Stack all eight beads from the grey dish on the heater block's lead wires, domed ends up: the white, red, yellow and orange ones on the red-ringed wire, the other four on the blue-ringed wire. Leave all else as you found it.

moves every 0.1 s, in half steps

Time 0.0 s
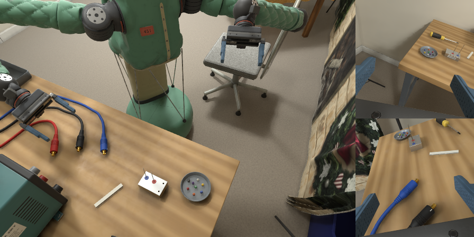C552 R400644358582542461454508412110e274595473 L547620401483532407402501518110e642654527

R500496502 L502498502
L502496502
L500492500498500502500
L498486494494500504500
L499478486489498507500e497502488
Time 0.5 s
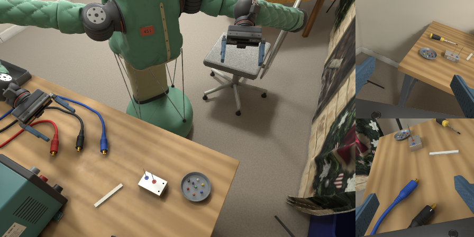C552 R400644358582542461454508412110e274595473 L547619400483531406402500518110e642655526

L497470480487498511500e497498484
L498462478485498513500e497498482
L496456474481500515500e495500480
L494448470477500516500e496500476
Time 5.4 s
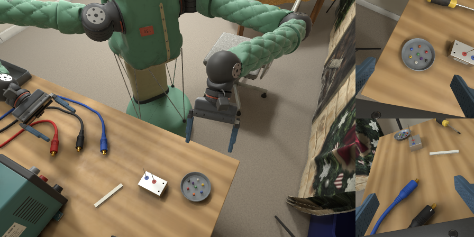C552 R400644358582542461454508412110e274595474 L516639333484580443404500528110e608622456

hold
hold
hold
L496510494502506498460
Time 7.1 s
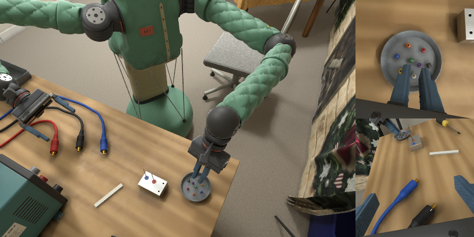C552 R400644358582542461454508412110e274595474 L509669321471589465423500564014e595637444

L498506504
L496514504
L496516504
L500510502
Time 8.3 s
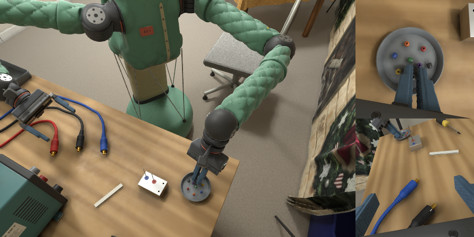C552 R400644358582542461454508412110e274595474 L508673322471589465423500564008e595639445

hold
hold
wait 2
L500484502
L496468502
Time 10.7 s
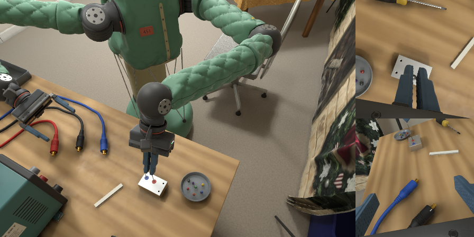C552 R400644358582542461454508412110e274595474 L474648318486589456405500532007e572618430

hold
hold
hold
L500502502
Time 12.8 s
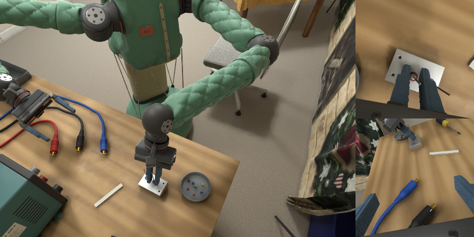C552 R400644358582542461454508412110e274595474 L474667318486589457405500532014e573628430

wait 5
L500496502
hold
hold
L500498502
hold
L500492502
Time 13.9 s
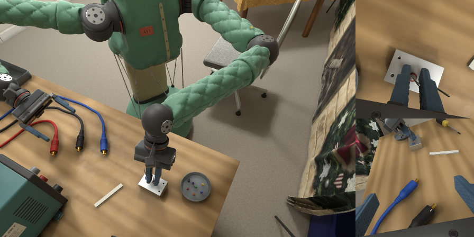C552 R400644358582542461454508412110e274595474 L474667318486589457405500532014e572628430

L502466502
L502438504
L500412504
L504404502498500500500
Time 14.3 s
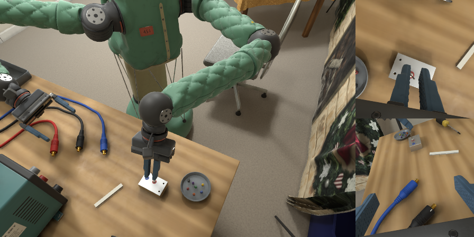C552 R400644358582542461454508412110e274595474 L474653318486589457405500532014e572623430

L526430498496498502500
L555464494494494504500
L577504489492490503500
L585532490490490503500
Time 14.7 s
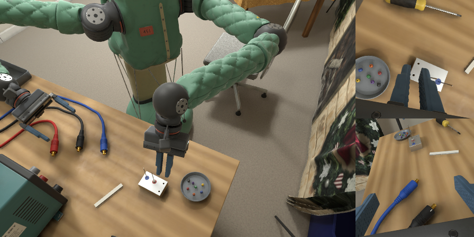C552 R400644358582542461454508412110e274595474 L486649316486587452404500527014e578620433

L581552490490490503500
L575562491490490501500
L553562494492494501500e527540516
L536560497496496502500
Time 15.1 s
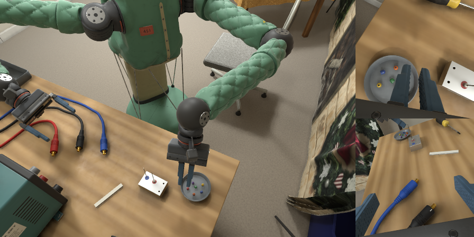C552 R400644358582542461454508412110e274594474 L499662314488583446402500522014e588628439

L520546499
R500498504 L508536503498498500500
L502514502
hold
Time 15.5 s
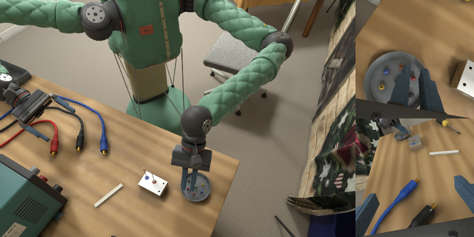C552 R400644358582542461454508412110e274594474 L501669314488583445402500521014e589632440

L502496504
hold
R502498502e501514488 L502498502
L500508502
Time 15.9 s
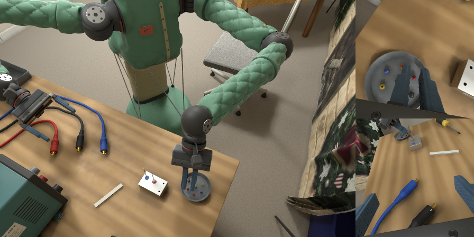C552 R400645358582542461454508412110e274595474 L501669314488583445402500521014e590632440

L500516502
L500514502
L500512504
hold
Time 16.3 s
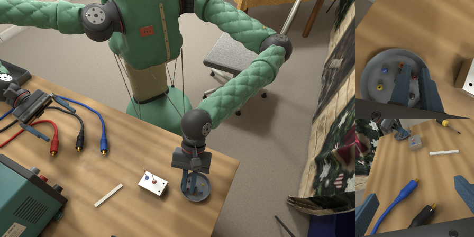C552 R400644358582542461454508412110e274595474 L501672314488583445402500521014e590635440

hold
L502498502500500500497
hold
hold
L500498502500500500497
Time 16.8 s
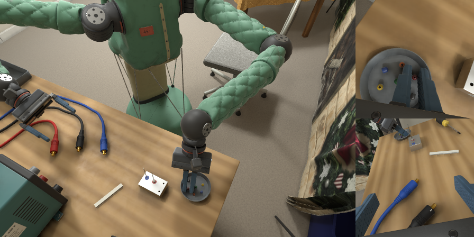C552 R400644358582542461454508412110e274595474 L501673314488583445402500521008e590635440

hold
L500496502500500500497
hold
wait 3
L502482504
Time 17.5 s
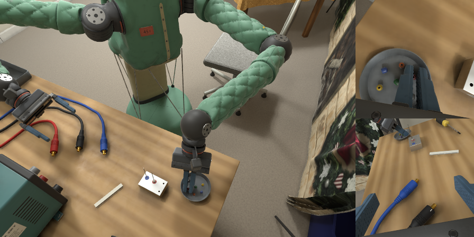C552 R400644358582542461454508412110e274595474 L501673314488583445402500521007e589635440

L500466504
L492446505500502500500
L477432506500504500500
L459422509500506500500
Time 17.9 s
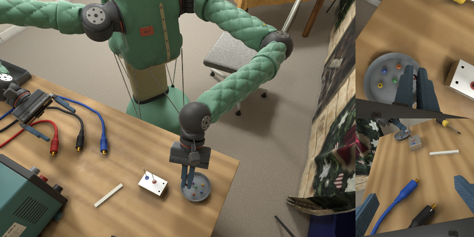C552 R400644358582542461454508412110e274595474 L499663314488583446402500522007e589630439

L441422510500506500500
L429432513500508500500
R500496502 L425440515500510500500
L427458517500510500500
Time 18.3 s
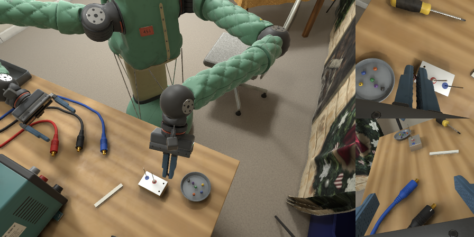C552 R400644358582542461454508412110e274595474 L485649316485583447404500528007e581623435

L433476513500508500500
L453496509500506500500
L475510506
L492510505
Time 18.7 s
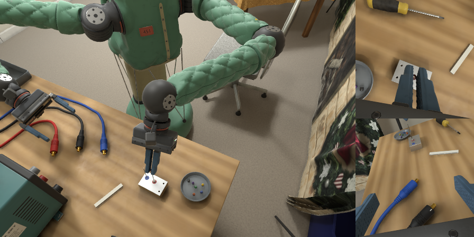C552 R400644358582542461454508412110e274595474 L475648318483583448405500532007e576622432

hold
R502496504
hold
hold
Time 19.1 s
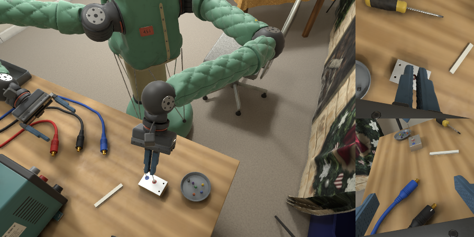C552 R400644358582542461454508412110e274595474 L474648318482583447405500532007e576622432

L502502502
L502506504
R500496502 L502510504
L502510504
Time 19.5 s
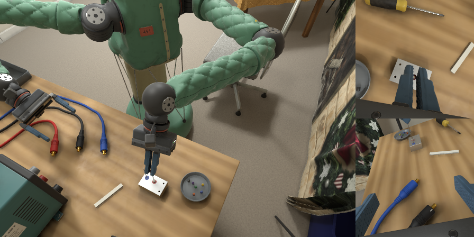C552 R400644358582542461454508412110e274595474 L474650318482583447405500532007e576623432

L500512502
L500514502
L500526504
L502538504
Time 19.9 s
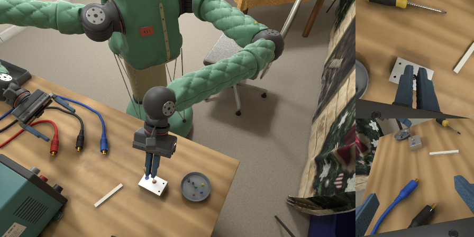C552 R400644358582542461454508412110e274595474 L474654318482583447405500532007e577625432

L502544502
L502540502
L500532502
L500522504
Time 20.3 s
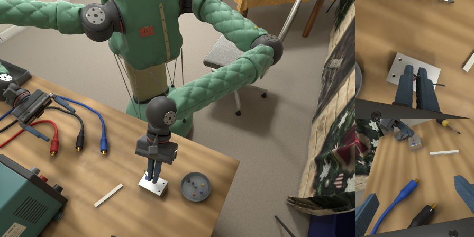C552 R400644358582542461454508412110e274595474 L474664318482583448405500532007e577630432

L500508502
hold
hold
hold
L502496504498500500507
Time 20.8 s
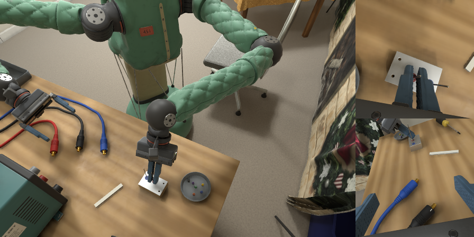C552 R400644358582542461454508412110e274595474 L474665318482583447405500532007e577631432

hold
hold
L500496502
hold
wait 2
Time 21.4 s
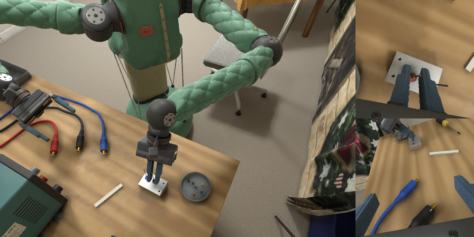C552 R400644358582542461454508412110e274595474 L474665318482583447405500532014e577631432

L500470502
L500442502
L502416504
L506412504
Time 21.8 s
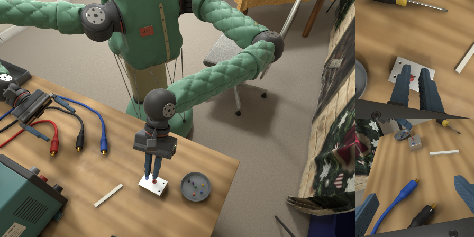C552 R400644358582542461454508412110e274595474 L475653318482583447405500532014e577626432

L526434502502504500500
L548472499506508498500
L572506499506510498500
L582524500506510498500
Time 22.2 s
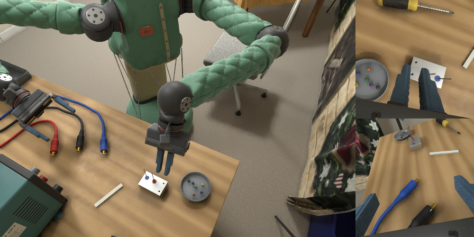C552 R400644358582542461454508412110e274595474 L486649318480585451407500537014e581623435

L584536500506512496500
L582540500506512496500
L578544500506510496500
L574548499506510496500
